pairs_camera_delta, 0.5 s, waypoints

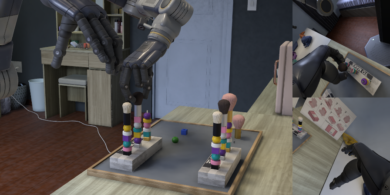R -102 -57 708, -1 98 22, 92 9 -37, 96, tips 15 -12 123, 21 106 124, 4 106 125, -13 107 122, -28 104 102. L -22 -6 1042, 0 97 22, 77 -14 62, 30, tips 15 -24 124, 24 -68 126, 6 -68 126, -10 -41 57, -22 -41 51. Base. Camera 1198, 1 -98 -22

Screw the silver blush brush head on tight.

R: position x=+0 y=-1 z=+0 | L: position x=+0 y=+0 z=+1 rotation rx=+0.1 ry=-55.5 rz=-12.7 grip=+3 thumb thumb_x=+0 thumb_y=+1 thumb_z=+0 index index_x=+0 index_y=-3 index_z=+0 middle middle_x=+0 middle_y=-3 middle_z=+0 ring ring_x=+0 ring_y=+1 ring_z=+7 little little_x=+0 little_y=+2 little_z=+6 | base forward=+0 left=+0 turn_left=+0.0
